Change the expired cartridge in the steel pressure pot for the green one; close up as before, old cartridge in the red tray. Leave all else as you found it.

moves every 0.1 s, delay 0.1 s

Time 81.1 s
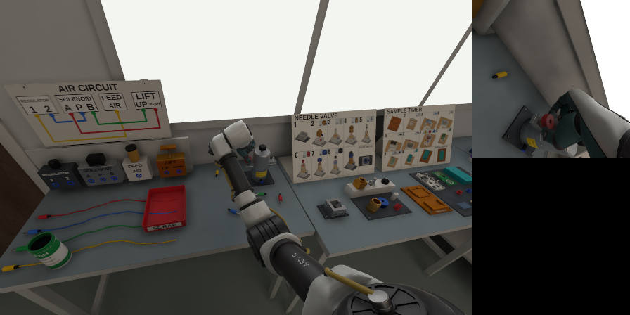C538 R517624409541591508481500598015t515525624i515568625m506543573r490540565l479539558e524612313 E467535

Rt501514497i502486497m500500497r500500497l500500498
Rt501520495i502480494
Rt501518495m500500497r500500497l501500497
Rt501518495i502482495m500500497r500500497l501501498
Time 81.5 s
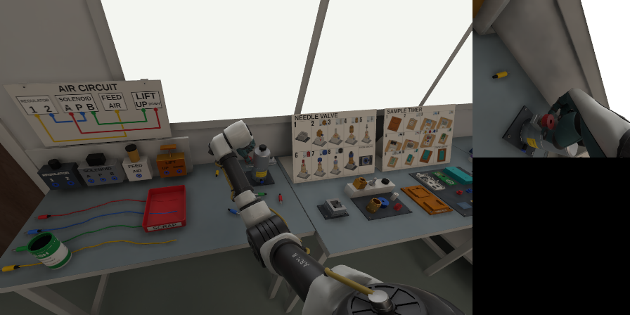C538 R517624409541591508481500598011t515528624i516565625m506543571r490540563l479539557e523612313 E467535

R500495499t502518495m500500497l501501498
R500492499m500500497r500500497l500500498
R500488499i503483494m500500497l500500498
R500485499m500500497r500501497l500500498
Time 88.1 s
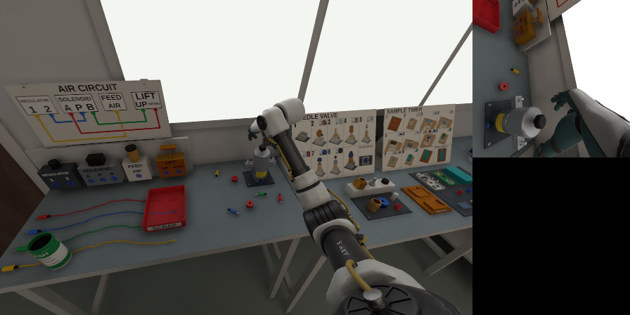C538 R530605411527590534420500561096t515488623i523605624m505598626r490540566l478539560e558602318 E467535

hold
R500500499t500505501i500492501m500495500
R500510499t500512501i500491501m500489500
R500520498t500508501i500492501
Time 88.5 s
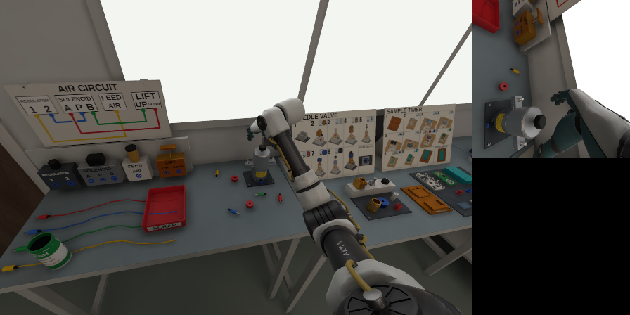C538 R530607411527590534420500561090t515493624i524599625m506598625r490540566l478539560e559603317 E467535

R500525498t500506500i500495500
R500523499t500504501m500498500
R499518499t500511501i499494501m500495500r500500498l501501498
R499512498t500501500i499500500m500501500r500500501l501500500
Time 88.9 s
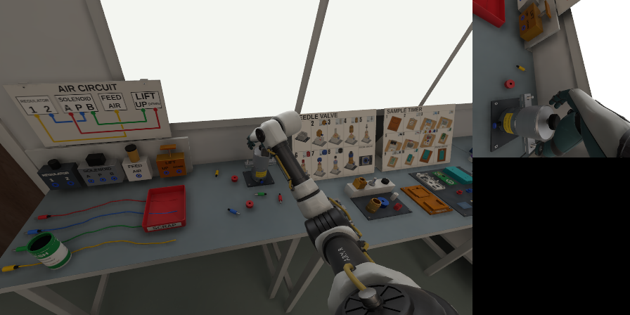C538 R530617411527590534420501561076t515501625i524593625m506593625r490540566l478539559e560607314 E467535

Ri500501500m500502500r500500501
R500500498m500503500r500500501
hold
Rt500504500i500496500m500495500
hold
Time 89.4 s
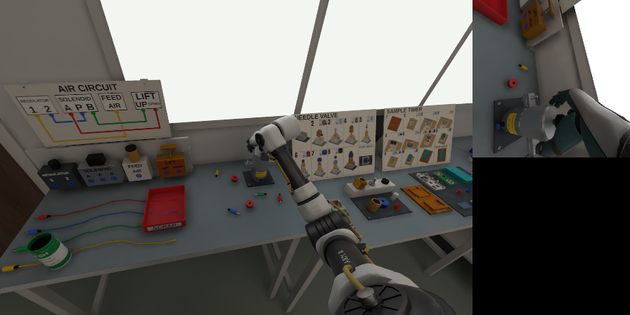C538 R530619411527590534420500561079t515500624i524594625m506594625r490540566l479539560e560607313 E467535

Rt500505500i500496500m500495500
Rt500504500i500496500m500495500
Rt500504500i500496500m500495500
Rt500504500i500495500m500495500
Rt500499500i500495500m501500500
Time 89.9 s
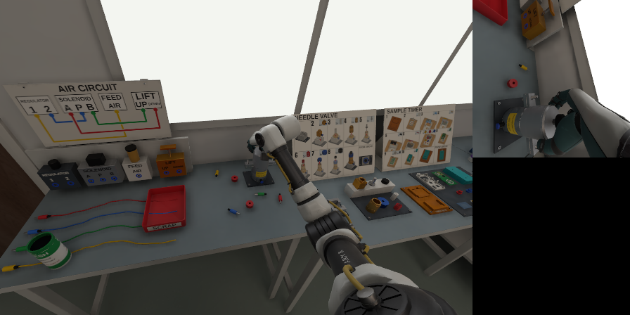C538 R530618411527590534420500561066t515506624i524586625m506587626r490540566l479539560e560607313 E467535

Rt500501500i501500500m500499500
Rt500512500i500496500m500494499r500500498l500500499
Rt501524498i499491500m500489498r500500497l500500497
Rt502531496i499486499m500485497l501500497
R499498499i499486499r500500497
R499493499t502530495i499484499m500484497r500500497l501501497
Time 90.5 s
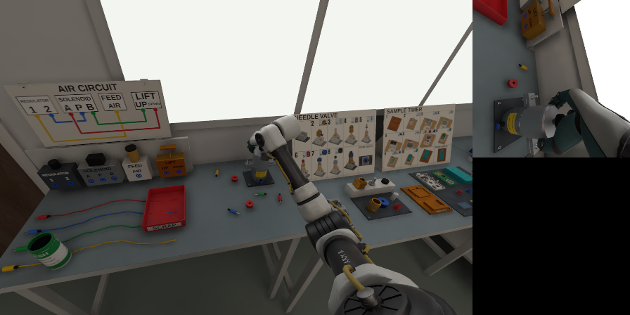C538 R530619411527590534420500561062t515509625i524586625m506586625r490540563l479539557e560607313 E467535

R499486499
R499476499r500500497
R499468498r500501497l500500498
R499464498
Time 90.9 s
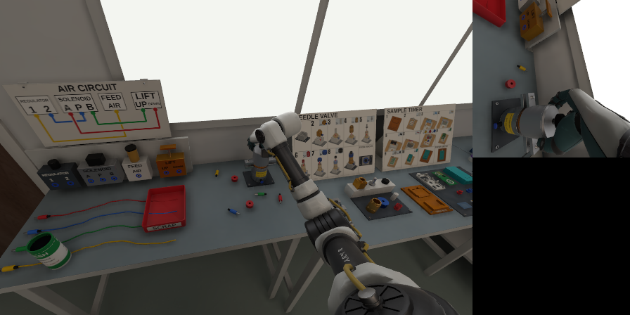C538 R530613411527590534420500561061t516509625i524585626m506586625r490540560l479540554e559604315 E467535

R500467498r500501497l500500498
R500475498
hold
Rr500501499l500501499
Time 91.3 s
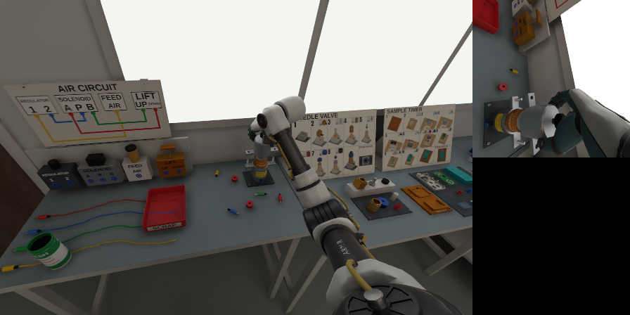C538 R530602411527590534420500561061t516509625i524585626m506586625r490541557l479540552e558601319 E467535

R500497498
hold
Rr499501499l500501499
hold
R496494496
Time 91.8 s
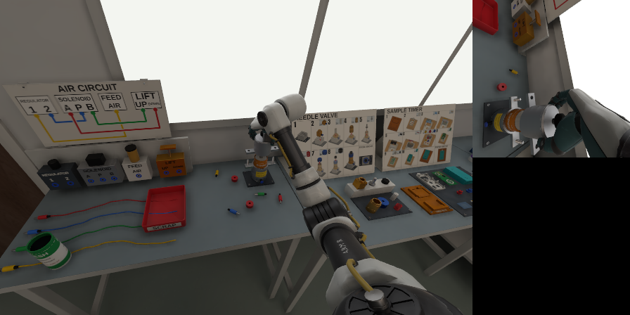C538 R530602411527590534420500561061t516509625i524585626m506586625r490542556l478541551e558601319 E467535

R490487491501501500500
R481487484501504500500
R471496475500506500500
R464508470499507500500
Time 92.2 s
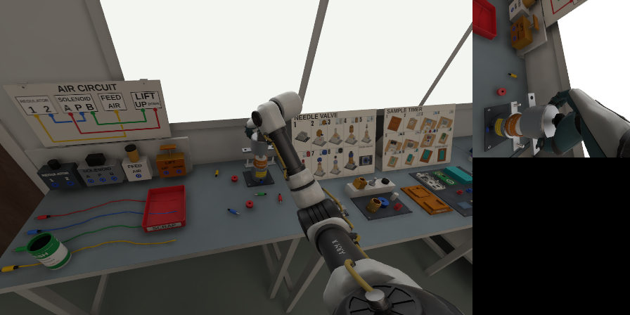C538 R523599405528590534423500564061t516509625i524585626m506586625r490542556l478542551e551604318 E467535

R463518469499509500500
R466526472500510500500
R470531475500510500500
R474536477499510500500
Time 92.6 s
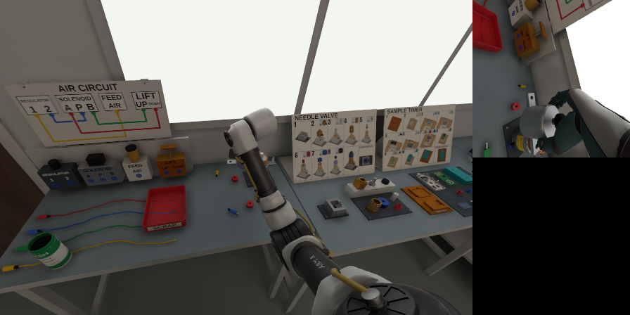C538 R509610394532590529433500574061t516509625i524585626m506586625r490542556l478542551e534617308 E467535

R478540481499509501500
R483543485500508500500
R487545489500508500500
R492539493500506500500
